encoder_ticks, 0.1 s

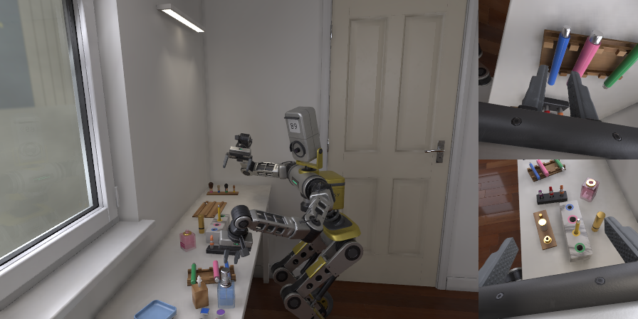R joints 85 38 -38 113 -84 82 1, 409 -50 298, 34 75 -57, 94 -31 14, 110. L joints 72 60 -40 56 -95 106 82, 498 483 84, 16 -36 -92, 98 0 18, 26. Torso joints 218. Base. Camera 583 1533 678, -12 -97 -21, -99 13 -3
3010,2482,1619,3338,1098,2978,2061,110,2865,2734,1597,2683,971,3255,2977,26,218,0,0,2048

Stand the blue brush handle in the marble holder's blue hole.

3010,2482,1619,3338,1098,2978,2061,110,2816,2733,1597,2705,982,3212,2985,26,218,0,0,2048
